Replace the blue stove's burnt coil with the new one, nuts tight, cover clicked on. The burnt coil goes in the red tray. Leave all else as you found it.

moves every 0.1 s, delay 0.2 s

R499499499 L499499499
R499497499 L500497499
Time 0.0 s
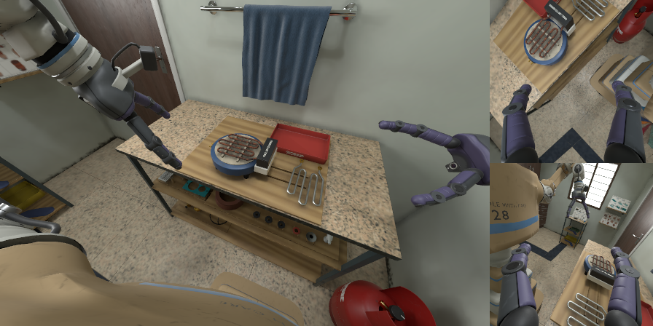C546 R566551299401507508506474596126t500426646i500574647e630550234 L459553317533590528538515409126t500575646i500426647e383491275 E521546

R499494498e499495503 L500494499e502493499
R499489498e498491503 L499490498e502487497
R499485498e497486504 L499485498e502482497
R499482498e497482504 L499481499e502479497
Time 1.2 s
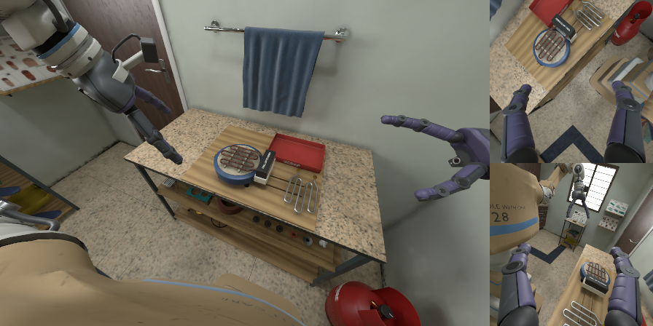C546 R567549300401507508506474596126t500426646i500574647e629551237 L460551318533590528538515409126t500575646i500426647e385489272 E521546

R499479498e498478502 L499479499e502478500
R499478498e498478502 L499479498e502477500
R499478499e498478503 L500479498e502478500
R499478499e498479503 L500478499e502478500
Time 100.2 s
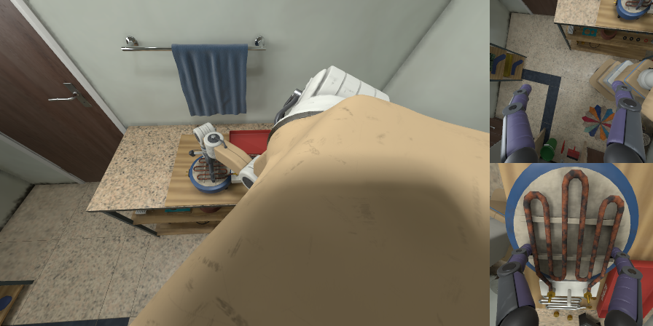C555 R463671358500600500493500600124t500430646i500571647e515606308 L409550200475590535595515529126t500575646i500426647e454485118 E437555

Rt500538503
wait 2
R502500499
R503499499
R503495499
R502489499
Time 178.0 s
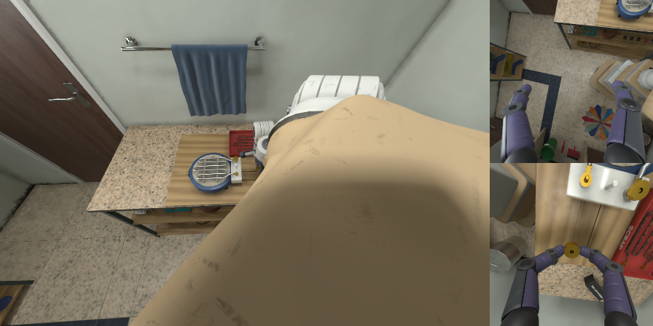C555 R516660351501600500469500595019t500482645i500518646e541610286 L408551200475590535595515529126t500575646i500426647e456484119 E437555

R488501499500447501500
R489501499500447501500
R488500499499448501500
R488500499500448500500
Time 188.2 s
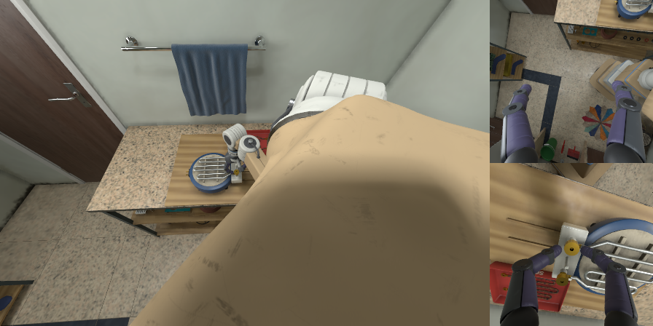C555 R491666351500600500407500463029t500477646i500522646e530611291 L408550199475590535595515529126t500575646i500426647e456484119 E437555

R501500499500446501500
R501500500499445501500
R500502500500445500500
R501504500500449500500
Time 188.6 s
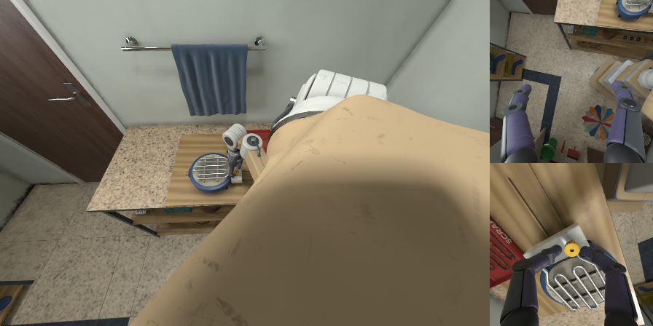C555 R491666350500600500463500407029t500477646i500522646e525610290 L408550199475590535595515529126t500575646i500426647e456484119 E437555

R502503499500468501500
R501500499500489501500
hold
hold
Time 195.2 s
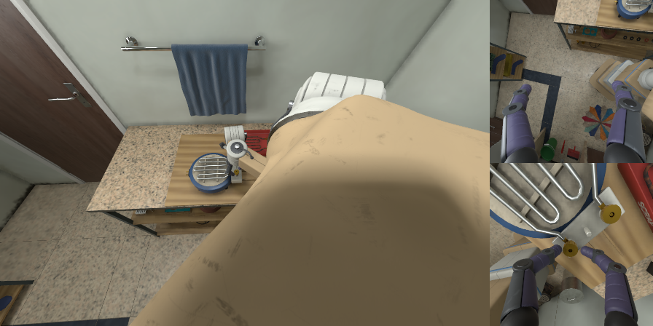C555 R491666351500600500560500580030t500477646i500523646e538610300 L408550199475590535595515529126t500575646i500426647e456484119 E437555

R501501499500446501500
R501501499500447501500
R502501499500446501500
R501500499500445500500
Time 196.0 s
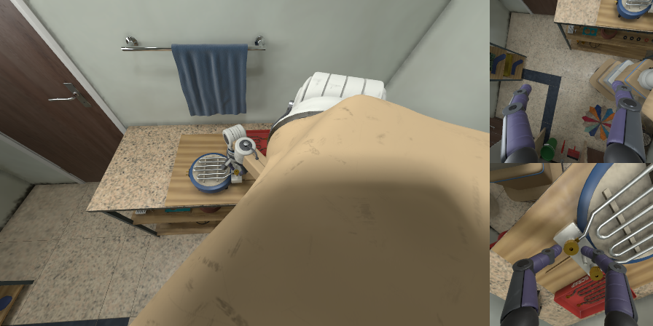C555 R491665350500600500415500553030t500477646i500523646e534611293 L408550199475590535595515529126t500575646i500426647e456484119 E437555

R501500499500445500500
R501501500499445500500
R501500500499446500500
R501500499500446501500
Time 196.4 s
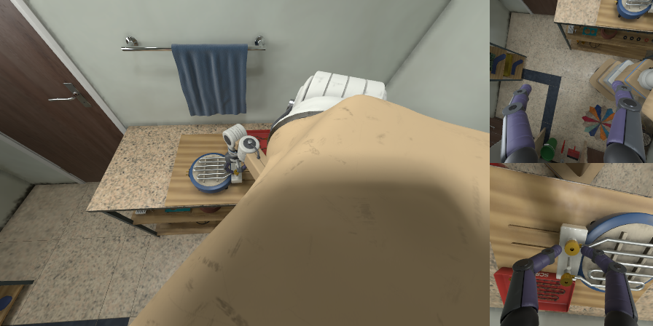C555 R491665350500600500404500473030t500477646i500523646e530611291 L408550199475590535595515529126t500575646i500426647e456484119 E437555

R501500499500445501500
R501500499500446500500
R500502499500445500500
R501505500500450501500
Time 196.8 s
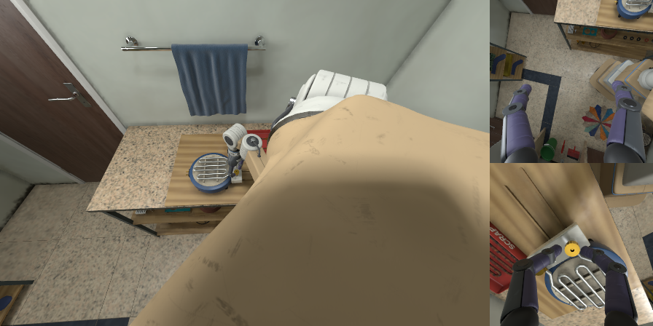C555 R491666350500600500454500411030t500477646i500523646e526610290 L408550199475590535595515529126t500575646i500426647e456484119 E437555

R501503500500469501500
hold
hold
hold
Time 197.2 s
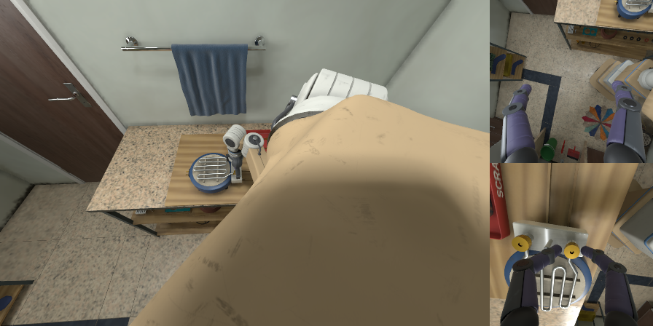C555 R491667350500600500521500402030t500477646i500523646e523610292 L408550199475590535595515529126t500575646i500426647e456484119 E437555

hold
Rt500505500i500496500
hold
hold
Rt500502499
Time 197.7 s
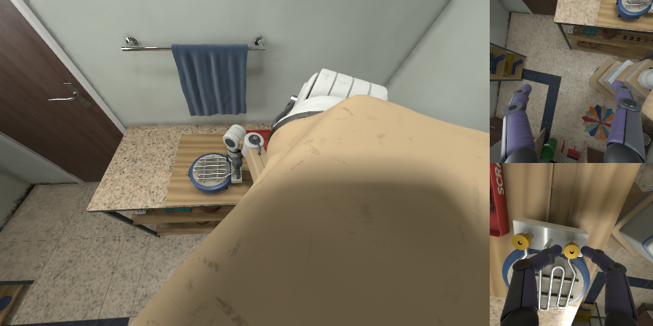C555 R491667350500600500521500402028t500478646i500522646e523610292 L408550199475590535595515529126t500575646i500426647e456484119 E437555

Rt500509497i500488496
Rt500516494i500477491
Rt500519492i500473488
R501499499
R501499499t500518492i500474488
Rt500512495i500482493
Rt500507498i500490497
hold
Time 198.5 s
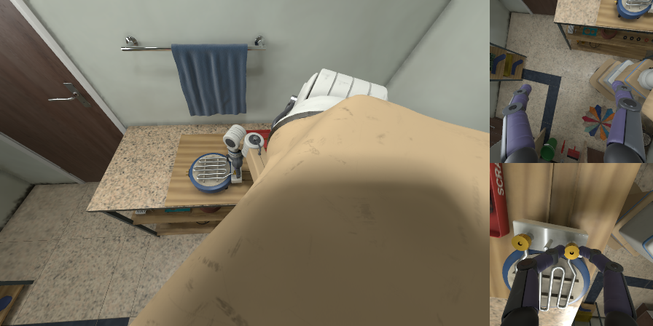C555 R492667350500600500521500402019t500483646i500518646e523610292 L408550199475590535595515529126t500575646i500426647e456484119 E437555

R501499499499512501500t500507498i500490497
R501500499499534500500i500491497
R501500500500549500500
R501500500500554500500
R501500500500555501500i500489496
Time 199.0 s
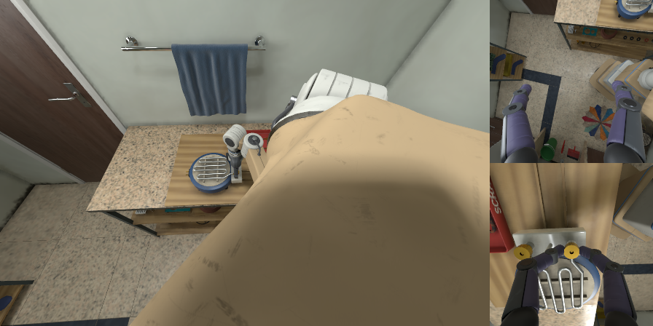C555 R492667350501600499488499401020t500482646i500519646e524610291 L408550199475590535595515529126t500575646i500426647e456484119 E437555

R501500500500555500500t500508497i500487496
R501500500500554500500t500509496i500485494
R501500500501554500500t500511496i500483494
R501500500501554500500t500512496i500481493
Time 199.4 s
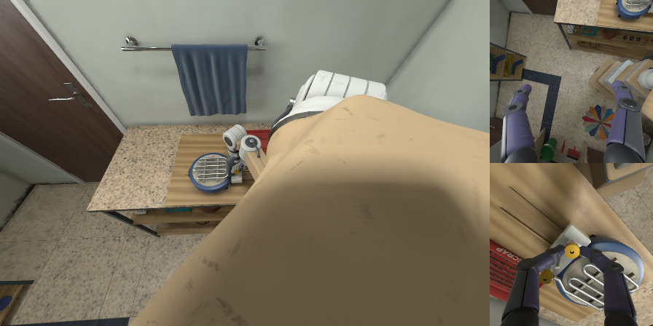C555 R491667350500600499419500442020t500483646i500519646e528611291 L408550200475590535595515529126t500575646i500426647e456484119 E437555

R501500500500554501500t500513495i500479492
R501500500500555501500
R501500501500555500500t500512495i500482493
R502500501500553500500t500511496i500484494
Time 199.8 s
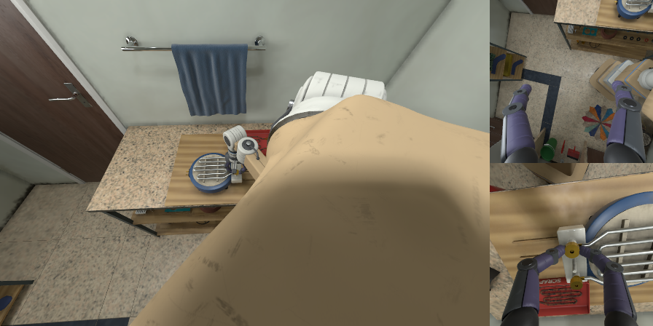C555 R491667350500600500402500521019t500483646i500518646e532611291 L408550200475590535595515529126t500575646i500426647e456484120 E437555

R502500501500554500500t500510496i500485495
R501500501500554500500i500486495
R502500501501554500500t500509496i500487495
R502500500501555500500i500488496
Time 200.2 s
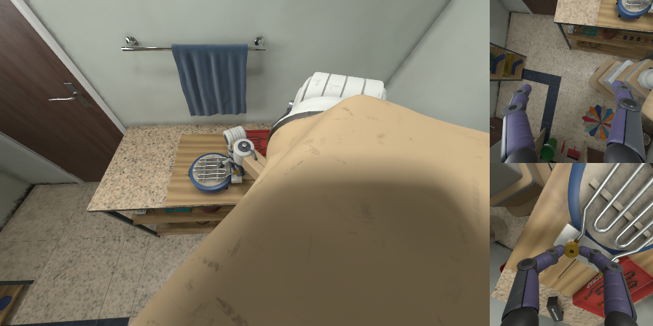C555 R491667350500600500448500586019t500482646i500518646e535611294 L408551200475590535595515529126t500575646i500426647e456484120 E437555

R502500500500554501500
R502500500500555501500t500512495i500485494
R502500500500555500500t500514495i500483494
R502500500500554500500
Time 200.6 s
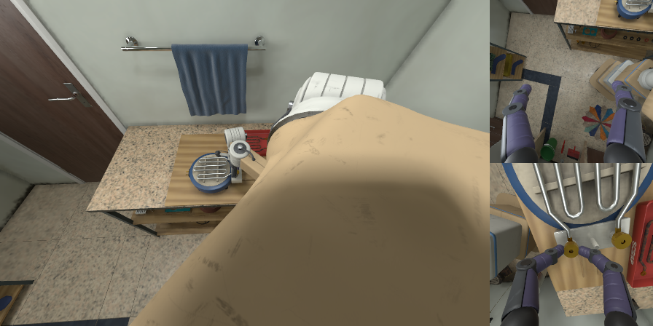C555 R491667350500600500528500596020t500481646i500517646e537611297 L408550199475590535595515529126t500575646i500426647e456484119 E437555

R502500501500553500500
R502500500500554500500t500513495i500485494
R502500500500555500500t500512496i500488495
R502500500500554499500t500510497i500490496
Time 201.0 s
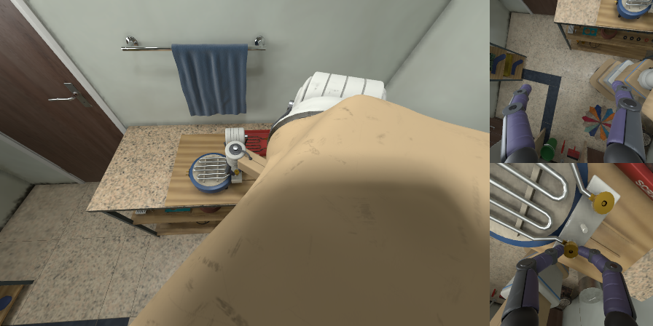C555 R491667350500600500590500545019t500481646i500517646e537610301 L408550199475590535595515529126t500575646i500426647e456484119 E437555

R502500500500555499500t500509497i500491497
R503500500500543500500i500491497e482498511
R503500501500520500500t500508497i500492497
R502500500
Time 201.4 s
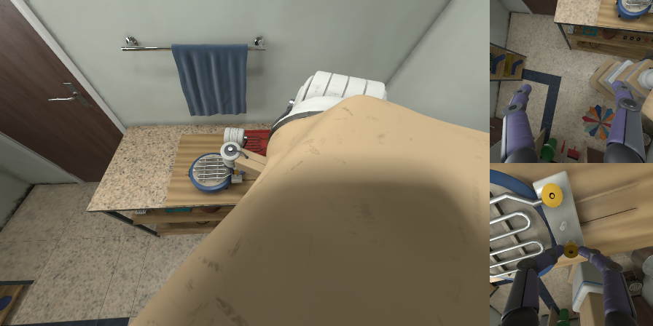C555 R491667350500600500594500467020t500481646i500517646e537609307 L408550199475590535595515529126t500575646i500426647e456484119 E437555

Rt500507497i500493497
Rt500508497i500492497
Rt500504499i500496499
Rt500500501i500500501
Rt500498500i500502500
Rt500496500i500504500
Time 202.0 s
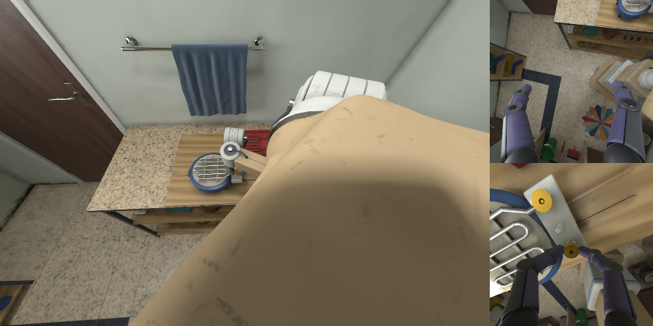C555 R491667350500600500590500457021t500481647i500519647e537609307 L408551199475590535595515529126t500575646i500426647e456484119 E437555

hold
hold
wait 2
R502500499
hold
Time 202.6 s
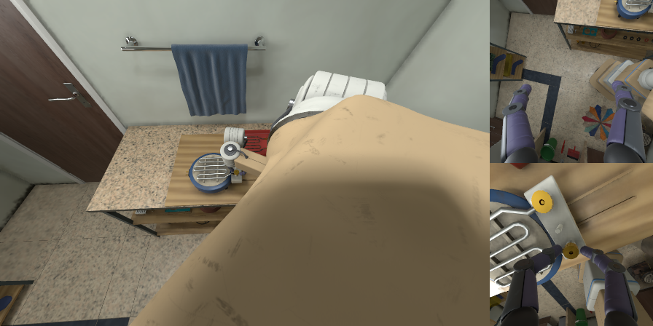C555 R491667350501600500590499457029t500477647i500522647e537609307 L408551199475590535595515529126t500575646i500426647e456484119 E437555

R502499499500488500500
R502496499500466500500
R501495499500451501500
R501497499500446501500
R502500499500446500500
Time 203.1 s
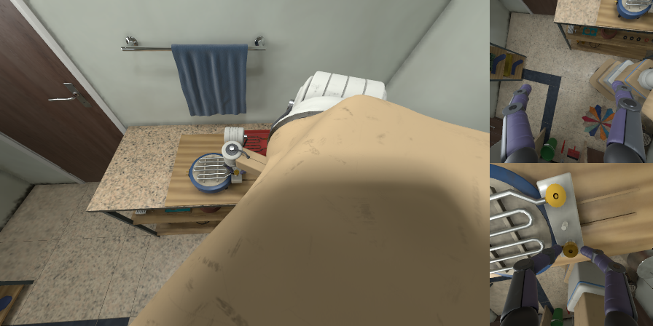C555 R491666350501600500599499490029t500477647i500523647e538609306 L408551199475590535595515529126t500575646i500426647e456484119 E437555

R502501499500446500500
R501501499500446501500
R501501499500446501500
R502500499500446500500
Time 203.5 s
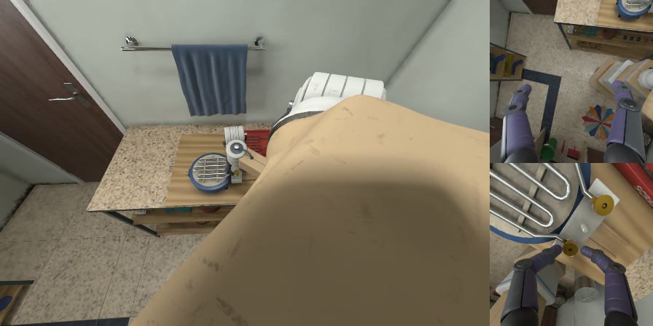C555 R491666350501600500575500566029t500477647i500523647e538610302 L408551199475590535595515529126t500575646i500426647e456484119 E437555

R502500499500446500500
R502501499500445500500
R501501499500445501500
R501501500500446501500
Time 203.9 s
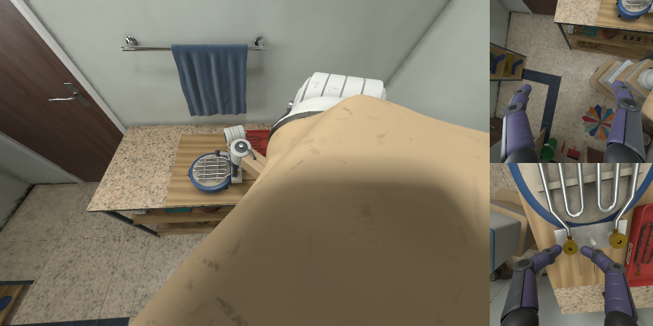C555 R491665350501600500502500600029t500477647i500523647e537611297 L408551199475590535595515529126t500575646i500426647e456484119 E437555

R501501499500445500500
R501501499500444500500
R501500499499446501500
R501500499499445501500
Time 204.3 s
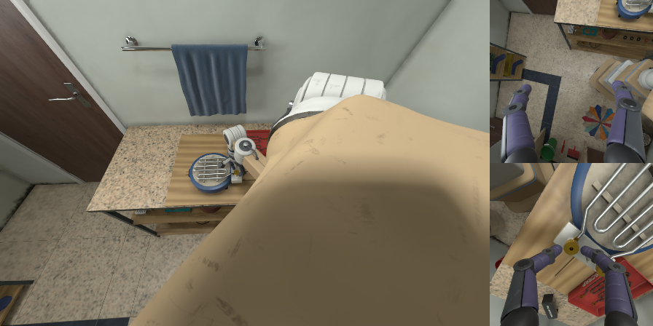C555 R491666350500600500428500569029t500477647i500523647e535611293 L408551200475590535595515529126t500575646i500426647e456484119 E437555

R501500500500446500500
R501501499500446500500
R501501499500446501500
R501500499500445501500
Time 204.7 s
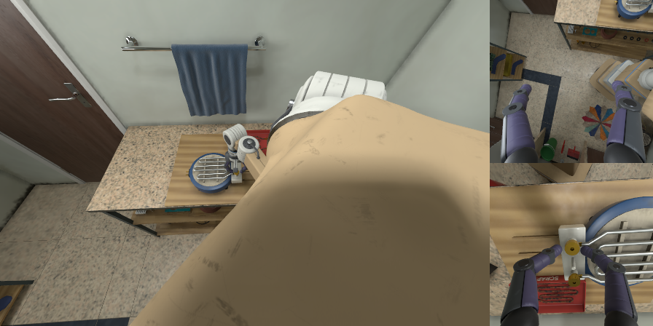C555 R492666350500600500400500495029t500477647i500523647e531611291 L408551200475590535595515529126t500575646i500426647e456484119 E437555

R501500499500445500500
R500500500500446500500
R501500500499446500500
R501501499499445501500
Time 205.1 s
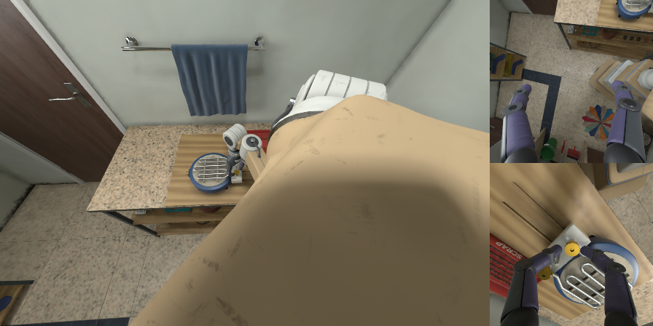C555 R492666350500600500437500423029t500477647i500523647e527611290 L408551199475590535595515529126t500575646i500426647e456484119 E437555

R501504499500446501500
R500504500500458501500
R501501500500480501500
hold
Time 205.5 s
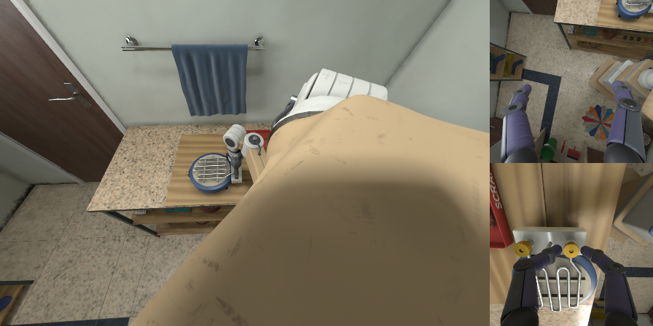C555 R491667350500600500512500401029t500477647i500523647e523610291 L408551199475590535595515529126t500575646i500426647e456484119 E437555

hold
R501499499500500500500
hold
hold
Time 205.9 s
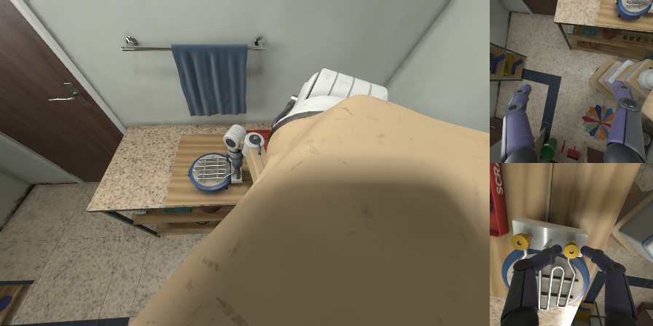C555 R491667350500600500521500402029t500477647i500523647e522610292 L408551199475590535595515529126t500575646i500426647e456484119 E437555

R501499500t500506500i500495500
hold
Rt500506500i500495500
Rt500502499i500498499
Rt500515494i500480492
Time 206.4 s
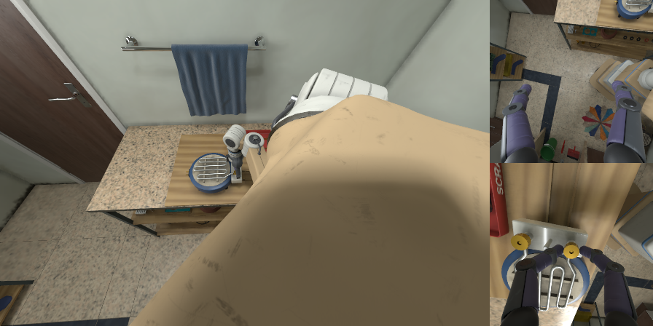C555 R491667350500600500522500402023t500480647i500520647e523610292 L408551199475590535595515529126t500575646i500426647e456484119 E437555

Rt500526487i500464481
Rt500534480i500455470
hold
Ri500456471
Ri500455470
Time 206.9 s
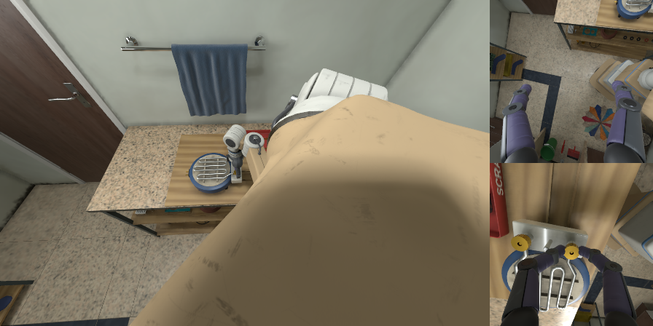C555 R492667350501600500521499402017t500484645i500517646e522610292 L408551199475590535595515529126t500575646i500426647e456484119 E437555

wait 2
R500498499500503501500
R500498499500521501500
R500499499500541501500
R500499499500550500500
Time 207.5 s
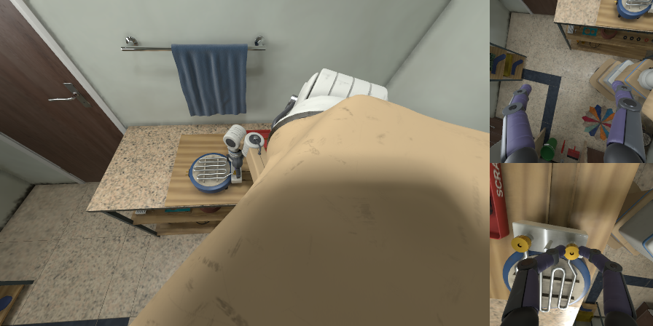C555 R492667350500600499515499401017t500484645i500517646e523610292 L408551199475590535595515529126t500575646i500426647e456484119 E437555

R499499499500553500500
R499499500501552500500
R500499501501552501500
R500499501501552501500
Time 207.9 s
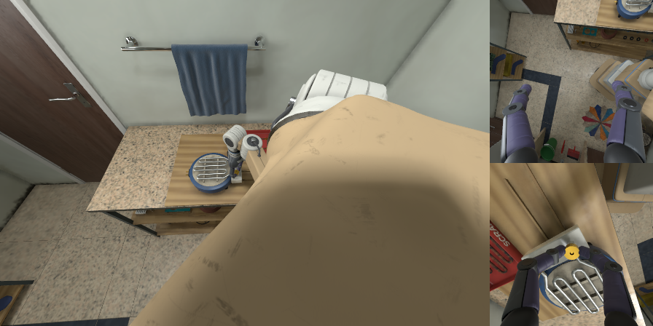C555 R492668350501600499444499417017t500484645i500517646e526611291 L408551200475590535595515529126t500575646i500426647e456484119 E437555

R500499501500552500500
R500499502500552500500
R501499502501552500500
R501499502501553500500
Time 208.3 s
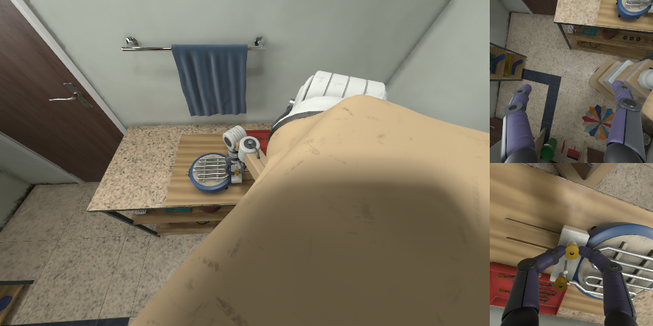C555 R491668350500600499402500479017t500484645i500517646e530611291 L408551200475590535595515529126t500575646i500426647e456484120 E437555

R502499503501552501500
R502499503501553501500
R502499503501552500500
R503499502500552500500
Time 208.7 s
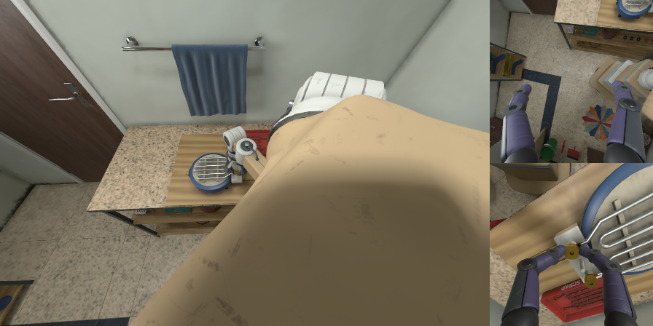C555 R491667350500600500416500555017t500484645i500517646e533611292 L408551200475590535595515529126t500575646i500426647e456484120 E437555

R503499502500553500500
R503499502500552500500
R504499501500552500500
R504499501500552500500
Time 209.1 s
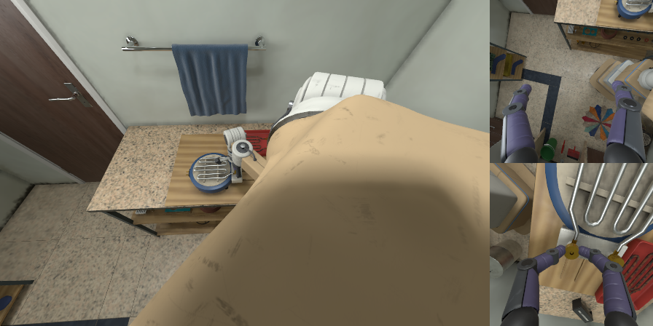C555 R491667350500600500479500598017t500484645i500517646e535611294 L408551199475590535595515529126t500575646i500426647e456484119 E437555

R504500501500553499500
R505499500500553499500
R505499500500552500500
R504499499500547500500
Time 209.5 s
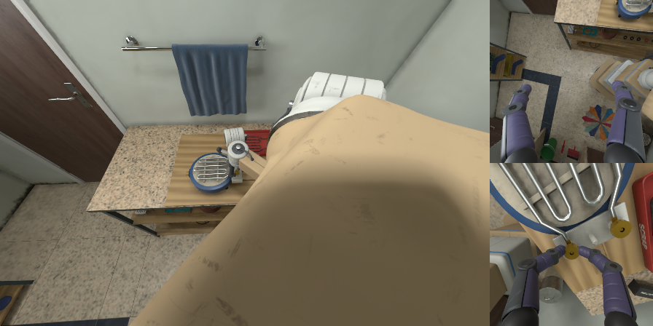C555 R491668350500600500554500584017t500484645i500517646e537611298 L409551199475590535595515529126t500575646i500426647e457484119 E437555

R504499499500541500500
R504499498499533500500
R503499499500524500500
R503499500500514499500
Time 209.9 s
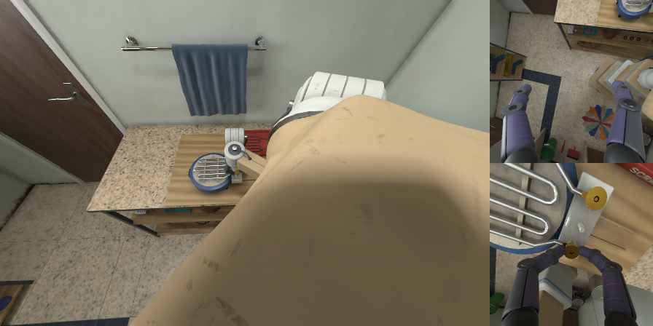C555 R491667350500600500594500534017t500483645i500517646e537610301 L409551199475590535595515529126t500575646i500426647e456484119 E437555

hold
hold
hold
hold
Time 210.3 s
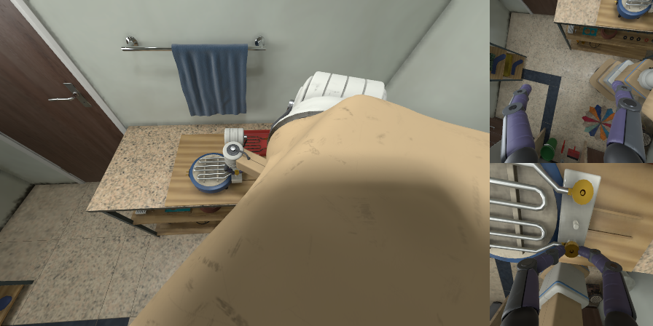C555 R491667350501600500598499519017t500483645i500517646e537610303 L408551199475590535595515529126t500575646i500426647e456484119 E437555

R503499501500511501500
R503499501500519501500
R503499500500515500500
hold
hold
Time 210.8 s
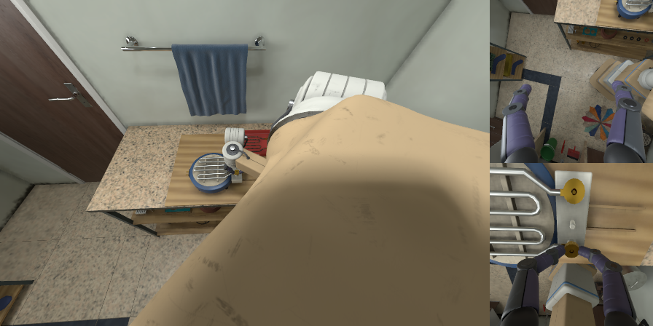C555 R491667350500600499600500504017t500483645i500517646e537610304 L408551199475590535595515529126t500575646i500426647e456484119 E437555

hold
R503499503501501500500
hold
hold
Rt500518493i500474488
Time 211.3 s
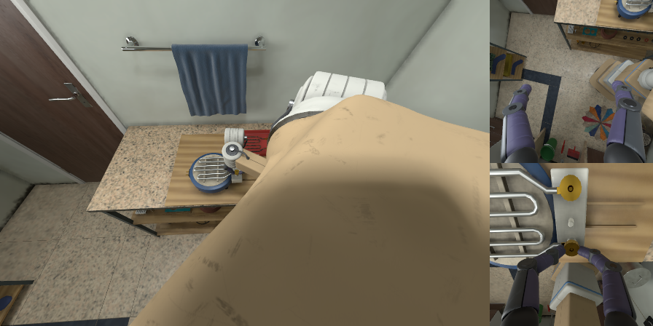C555 R491667350500600499600500501017t500484645i500517646e537610305 L408551199475590535595515529126t500575646i500426647e456484119 E437555

Rt500501500i500499500
Rt500498500i500502500
Rt500497500i500504500
Rt500491499i500510500
Rt500476499i500523500
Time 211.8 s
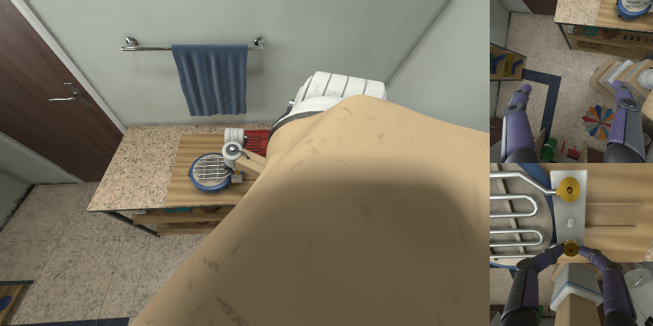C555 R491667350500600500600500500022t500480646i500519646e537610305 L408551200475590535595515529126t500575646i500426647e456484119 E437555

Ri500520500
Rt500487500i500513500
Rt500498500
hold
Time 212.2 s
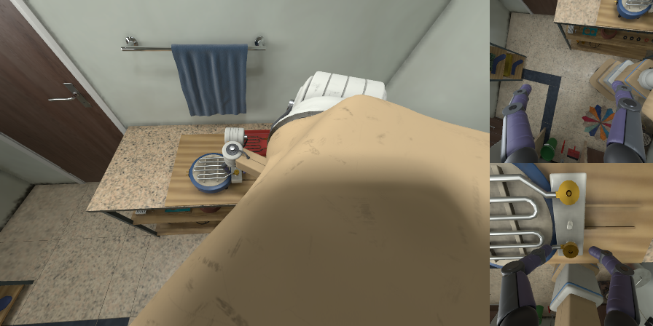C555 R491667350500600500600500500064t500458645i500538647e537610305 L408551199475590535595515529126t500575646i500426647e456484119 E437555

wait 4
R505495501500501500500
R511486504
R525484510500504500500
R542489518500508500500
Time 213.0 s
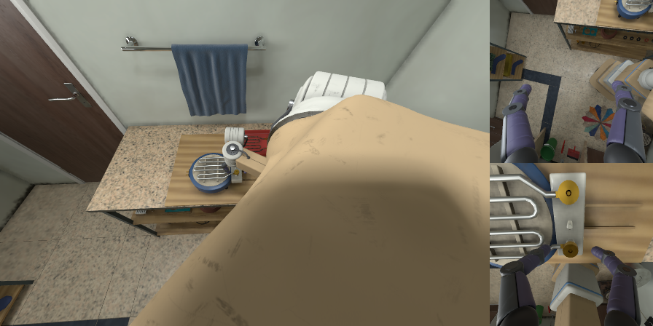C555 R492666351501600500600499500066t500458646i500541647e538609306 L408551199475590535595515529126t500575646i500426647e456484119 E437555

R555495524499512500500
R559499526499514500500
R559501525502515498500
R557502524507516495500
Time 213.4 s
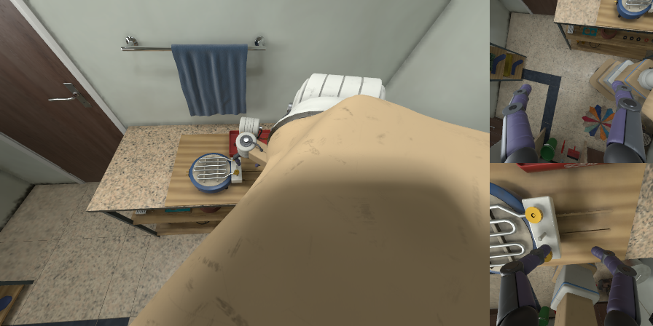C555 R508661358500600500599500489066t500458646i500541647e547608308 L408551199475590535595515529126t500575646i500426647e456484119 E437555

R555502524513516491500
R552502522518515487500
R548503520521514485500
R546505519522513485500e488506488
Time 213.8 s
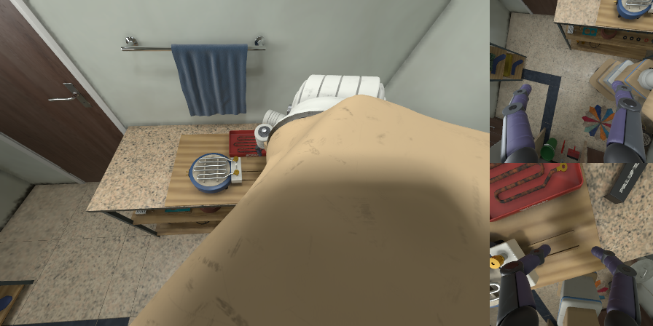C555 R533661370507599509594496466066t500458646i500541647e551607306 L408551200475590535595515529126t500575646i500426647e456484119 E437555

R544508519523512486500e477508480
R542511519525510487500e477506480
R537520517524508488500e483504487
R529533515523506489500e484503500
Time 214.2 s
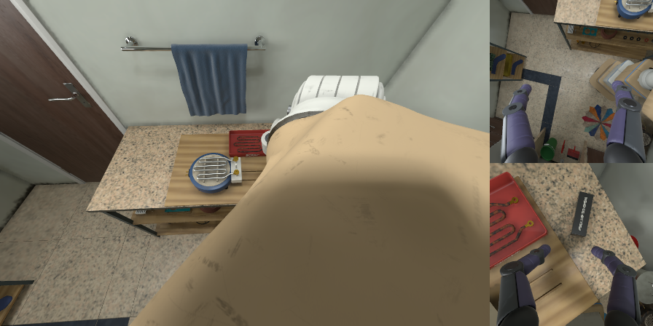C555 R554661379532588535583491445066t500458646i500541647e548609297 L408550200475590535595515529126t500575646i500426647e455484119 E437555

R517538512518504492500
R508535507512502496500
R503524503
R500512500
